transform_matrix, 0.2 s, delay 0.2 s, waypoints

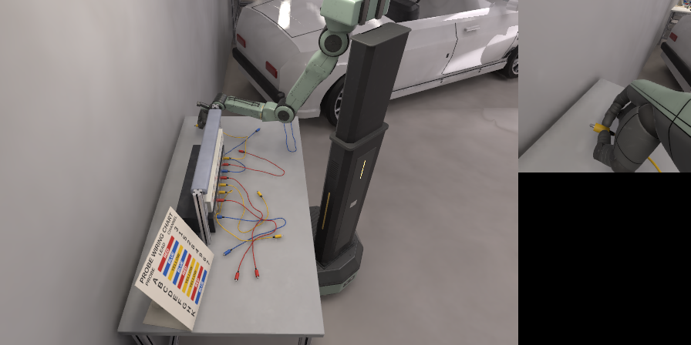R 667 356 882, 13 48 -87, 89 -44 -11, 0, tips 22 42 128, 25 67 130, 8 54 75, -14 52 67. Base. Camera -769 1047 1977, 58 -45 -68, -62 -78 -1
matrix: 0.437 0.890 0.131 0.667 0.760 -0.443 0.476 0.356 0.482 -0.108 -0.869 0.882; gripper: 0.000; thumb: 0.022 0.042 0.128; index: 0.025 0.067 0.130; middle: 0.008 0.054 0.075; ring: -0.014 0.052 0.067
base: 0.000 0.000 0.000

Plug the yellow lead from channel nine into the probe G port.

matrix: 0.437 0.890 0.131 0.642 0.760 -0.443 0.476 0.339 0.482 -0.108 -0.870 0.888; thumb: 0.024 0.050 0.125; index: 0.027 0.060 0.126; middle: 0.008 0.053 0.076
base: 0.000 0.000 0.001
